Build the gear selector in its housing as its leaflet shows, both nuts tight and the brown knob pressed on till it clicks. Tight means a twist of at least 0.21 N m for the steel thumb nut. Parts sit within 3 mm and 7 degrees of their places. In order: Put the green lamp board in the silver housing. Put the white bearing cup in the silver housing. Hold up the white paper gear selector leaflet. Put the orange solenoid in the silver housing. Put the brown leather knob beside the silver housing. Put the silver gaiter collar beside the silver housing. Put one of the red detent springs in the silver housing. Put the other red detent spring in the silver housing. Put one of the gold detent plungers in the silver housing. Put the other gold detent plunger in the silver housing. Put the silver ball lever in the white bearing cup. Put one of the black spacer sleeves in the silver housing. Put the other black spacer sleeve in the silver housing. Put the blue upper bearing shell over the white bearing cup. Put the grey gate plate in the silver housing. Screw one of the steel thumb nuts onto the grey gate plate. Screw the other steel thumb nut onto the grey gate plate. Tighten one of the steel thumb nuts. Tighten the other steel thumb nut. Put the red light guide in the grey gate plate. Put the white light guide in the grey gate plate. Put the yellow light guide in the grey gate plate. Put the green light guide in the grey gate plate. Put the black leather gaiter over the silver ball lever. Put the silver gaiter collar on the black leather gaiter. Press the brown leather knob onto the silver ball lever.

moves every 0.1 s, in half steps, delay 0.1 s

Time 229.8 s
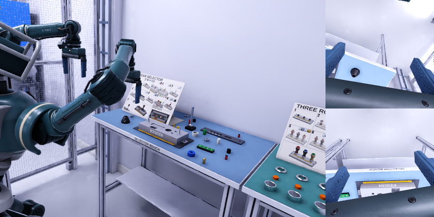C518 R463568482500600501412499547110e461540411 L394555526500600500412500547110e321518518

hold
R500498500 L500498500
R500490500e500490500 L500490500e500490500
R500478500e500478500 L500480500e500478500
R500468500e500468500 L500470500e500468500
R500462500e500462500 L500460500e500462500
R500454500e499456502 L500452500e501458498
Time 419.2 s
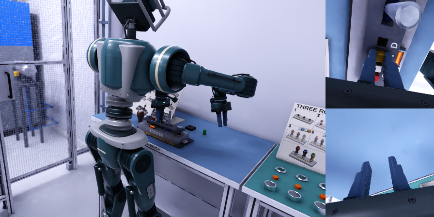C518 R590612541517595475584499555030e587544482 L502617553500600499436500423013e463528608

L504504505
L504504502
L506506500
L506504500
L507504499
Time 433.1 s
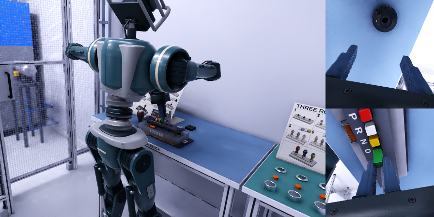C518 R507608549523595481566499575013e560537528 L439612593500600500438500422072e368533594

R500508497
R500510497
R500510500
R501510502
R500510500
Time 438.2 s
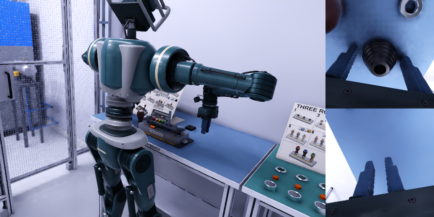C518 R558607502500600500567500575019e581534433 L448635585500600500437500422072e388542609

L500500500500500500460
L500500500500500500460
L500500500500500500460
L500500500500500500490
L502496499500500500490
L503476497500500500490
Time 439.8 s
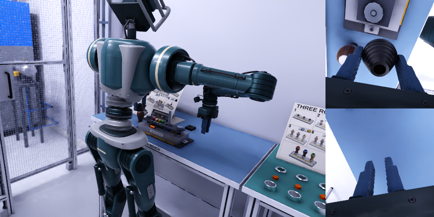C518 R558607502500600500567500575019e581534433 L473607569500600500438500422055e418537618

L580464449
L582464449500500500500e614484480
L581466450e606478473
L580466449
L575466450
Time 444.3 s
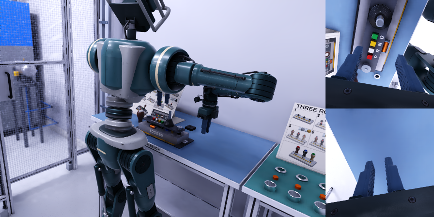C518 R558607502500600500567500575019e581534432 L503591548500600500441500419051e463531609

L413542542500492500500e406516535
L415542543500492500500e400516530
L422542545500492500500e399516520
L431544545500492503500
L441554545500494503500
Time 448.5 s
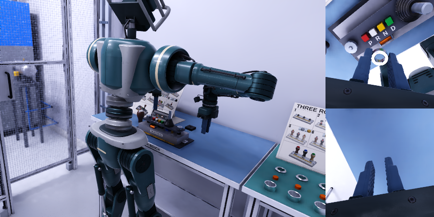C518 R558607502500600500567500575019e581534433 L497597550500600500510500401026e453541613

L574470461499464498500
L562480468500470500500
L543492477500480500500
L522498489499490498500
hold
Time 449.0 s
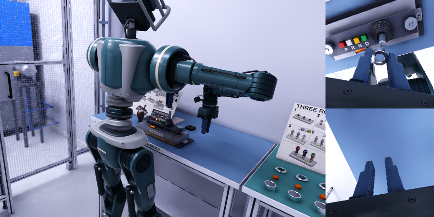C518 R558607502500600500567500575019e581534433 L514591541499600500536500407026e471538603

L500500500
hold
L503502500
L508512504
L512520505
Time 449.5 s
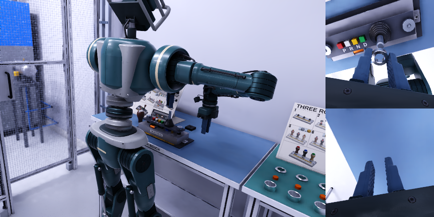C518 R558607502500600500567500575019e581534433 L514592541500600500537499407026e471538603

L510518505
L504512502
L502512499
L500516500
L500522500
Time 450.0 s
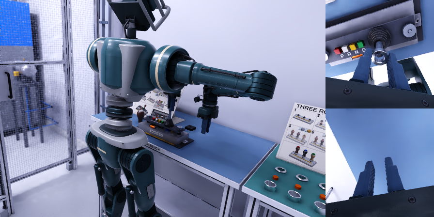C518 R558607502500600500567500575019e581534433 L516596542500600500536500407026e471540603

L500530500
L500538500
L500542500
L500532500
L500520500
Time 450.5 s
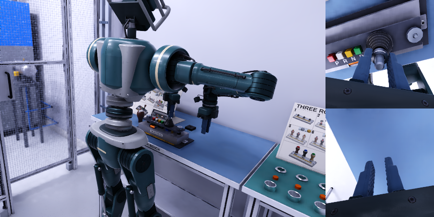C518 R558607502500600500567500575019e581534433 L516606542500600500536500407026e471545602

hold
L500502500
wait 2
L500500500500500500510
L500500500500500500506
hold
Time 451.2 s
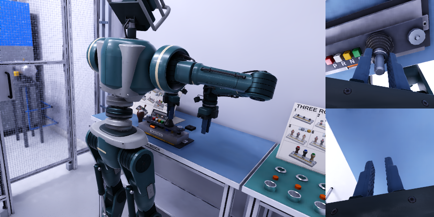C518 R558607502500600500567500575019e581534433 L516607542500600500536500407026e471546602

hold
L500488500
L500466500
L498440501
L498418501
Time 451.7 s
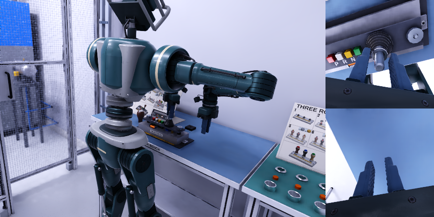C518 R558607502500600500567500575019e581534433 L516604542500600500536500407032e471544602

L484422516
L460450542
L441482563
L434506571
L434524571501500502532
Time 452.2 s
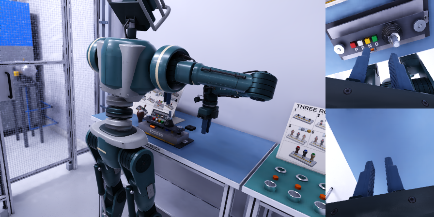C518 R558607502500600501567500575019e581534433 L508588550500600500537499407032e461536609

L437534569
L439540567
L439542567500500500500
L439540564
L438540566
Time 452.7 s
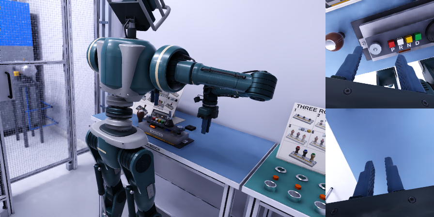C518 R558607502500600501567500575019e581534433 L491597569500600500536500407060e433540618

L440540566500498500500
L442540565
L448534557e420492486
L461526544
L478514527
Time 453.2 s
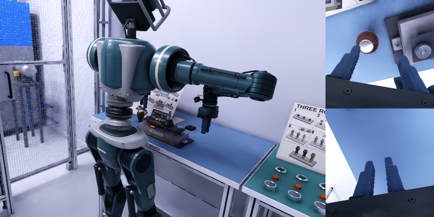C518 R558607502500600500567500575019e581534432 L474608587500600500537500407064e406541616

L491506511
hold
hold
L503520503
L502540506
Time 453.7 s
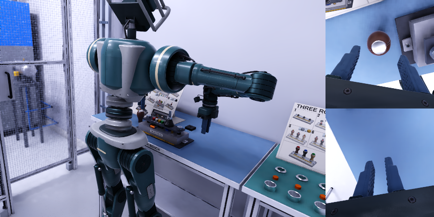C518 R558607502500600500567500575019e581534432 L471610590500600500537500407064e401541615

L502548506
L503548503
L502546499
L502540499502500499460
L500522500500500500460
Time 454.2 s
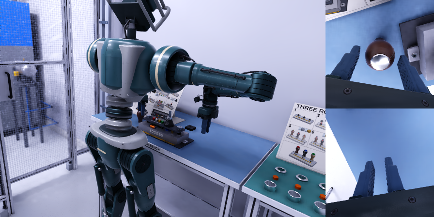C518 R558607502500600500567500575019e581534432 L472623591500600500537500407064e404546614

L500506500499500498460
L500500500499500498460
L500500500500500500490
L500500500500500500490
L500496500500500500490
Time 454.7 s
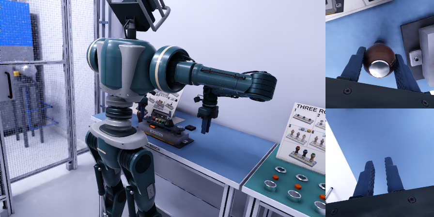C518 R558607502500600500567500575019e581534432 L472625591500600500537500407046e404547614

L502480496500504500500
L508458491500510500500
L520442478500524500500
L533434464501536502500e547478515
L539432454501544502500e562472518
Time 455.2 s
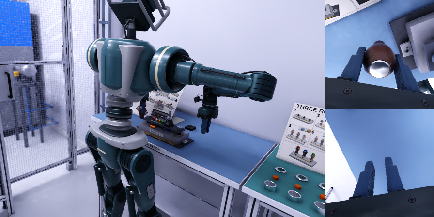C518 R558607502500600500567500575019e581534432 L475616588500600500525500403046e405545615

L544430450500550500500
L549434446500554500500
L550442442500558500500
L553452439500562500500
L558462438500562500500
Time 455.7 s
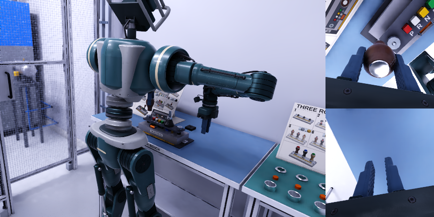C518 R558607502500600500567500575019e581534433 L488598573500600500474500403046e426538618

L559466437500564500500
L558464435500564500500
L558464435500564500500
L556464437500564500500
L555468441499558498500
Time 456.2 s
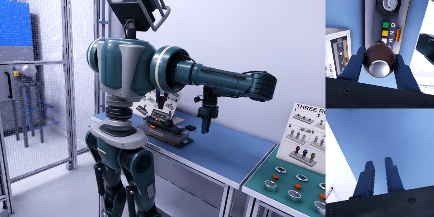C518 R558607502500600500567500575019e581534433 L505588555500600500423500437046e454533613

L548472449499552498500
L533478462500540500500
L522486476500524500500
L511492488499512498500e514490488
Re502496499
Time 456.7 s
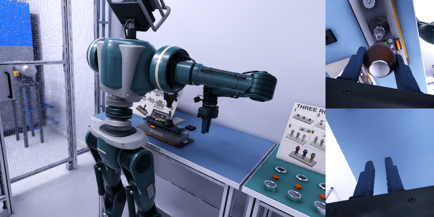C518 R558607502500600500567500575019e581534433 L515582544500600500405500469046e470530604

L500500500
hold
hold
hold
L504512492
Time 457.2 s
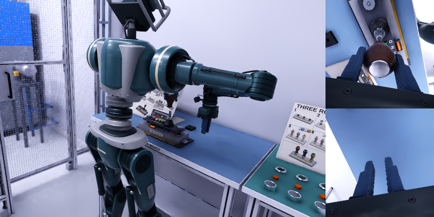C518 R558607502500600500567500575019e582533433 L515582544500600500405500470046e470529604

L507522486
L507522489
L502518496
L500516500
L500518500
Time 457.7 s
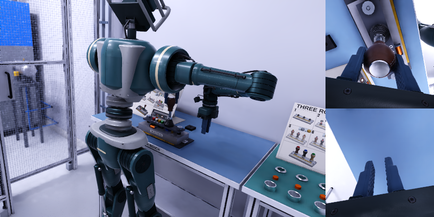C518 R558607502500600500567500575019e582533433 L516587542500600500405500470046e472531603

L500524500
L500528500
L500518500
hold
hold
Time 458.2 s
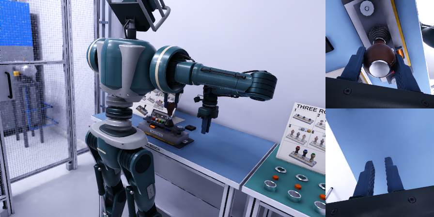C518 R558607502500600500567500575019e582533433 L516592542500600500405500470046e472534603

L500500500
L500504500
L500508500
L500510500
L500510500
L500510500
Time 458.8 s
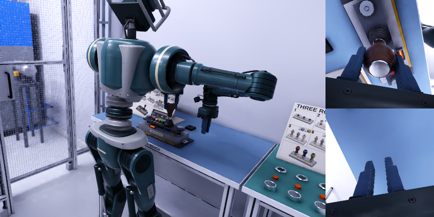C518 R558607502500600500567500575019e582533433 L516594542500600500405500470046e472535603

L500512500
L498516501
L498520501
L498524501
L500528503
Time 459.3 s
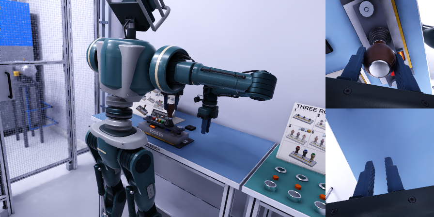C518 R558607502500600501567500575019e582533433 L516595541501600500405501470047e472536603

L501500502500500500500
L498498501
hold
hold
hold
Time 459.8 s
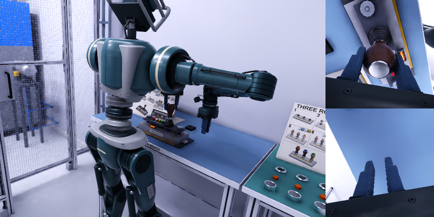C518 R558607502500600500567500575019e582534433 L516595542501600500405501470046e472536603

L500498500500500503500
L500498500500500503510
L497498500500500503507
hold
hold
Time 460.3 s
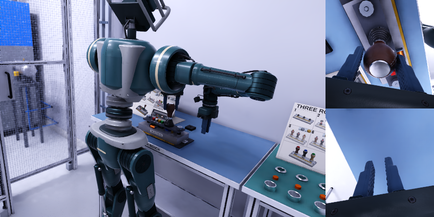C518 R558607502500600500567500575019e582533433 L516595542500600500405500470053e472536603

hold
L500486500
L500460500
L495434504
L491416508
L468432521
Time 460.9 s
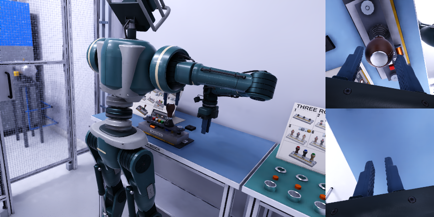C518 R558607502500600500567500575019e582533433 L515587542500600500405500470053e472531603

L438466544
L421502559
L418528561
L421542559
L424546556
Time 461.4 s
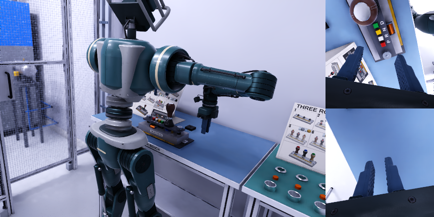C518 R558607502500600500567500575019e581533433 L499580554500600500405500470053e453529613

L424544556
L424542556
L426544558
L427544559e371510493
L429542562
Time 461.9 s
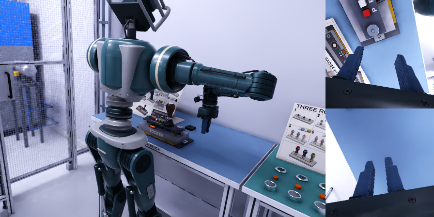C518 R558607502500600501567500575019e581533433 L479592570500600500405500470053e421536619

L431542564
L428542561
L425542553
L430536541
L446526530500498500500
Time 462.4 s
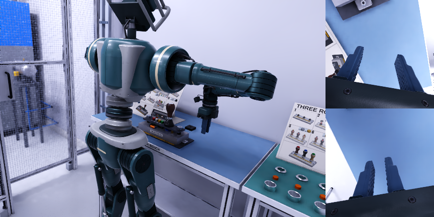C518 R558607502500600500567500575019e581533433 L458604586499600500404499470053e388537609

L470516517
L488506508
hold
hold
hold
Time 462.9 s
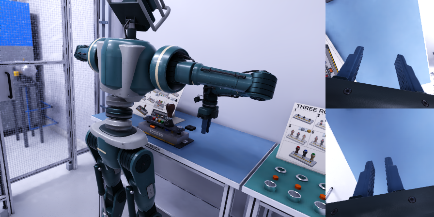C518 R558607502500600500567500575019e582533433 L450608591499600500405499470053e378536603

hold
hold
hold
hold
hold
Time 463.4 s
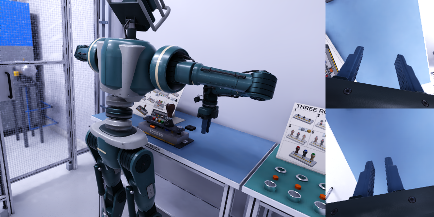C518 R558607502500600500567500575019e582533433 L450608591499600500405499470053e378536603

hold
hold
hold
hold
hold
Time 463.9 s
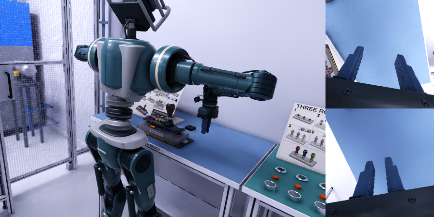C518 R558607502500600500567500575019e582533433 L450608591499600500405499470053e378536603

done
